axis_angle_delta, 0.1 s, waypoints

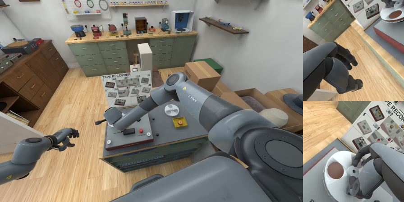R 567 78 123, 0 0 -100, 100 -4 0, 12, tips 17 26 108, 26 65 109, 6 45 64, -13 42 57. L 485 332 150, 0 1 -100, -98 20 0, 35, tips 17 -21 124, 26 -73 125, 6 -72 124, -15 -72 121. Base. Head -19 49. Camera 124 -26 752, 62 -22 -75, -33 -94 0

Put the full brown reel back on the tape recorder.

right position: 0.0 0.0 -0.7; rotation: 0.94 0.03 0.33 0.1; gripper: 0.0; thumb: 0.3 1.5 -0.6; index: -0.1 -1.5 -0.8; middle: 0.0 0.0 0.0; ring: 0.0 -0.1 0.0
left position: 0.0 -0.1 0.0; rotation: 0.03 -0.11 -0.99 0.6; gripper: 3.6; thumb: 0.0 0.0 0.0; index: 0.0 0.0 0.0; middle: 0.0 0.0 0.0; ring: 0.0 0.0 0.0
base: 0.0 0.0 0.0
head: 0.4 0.2
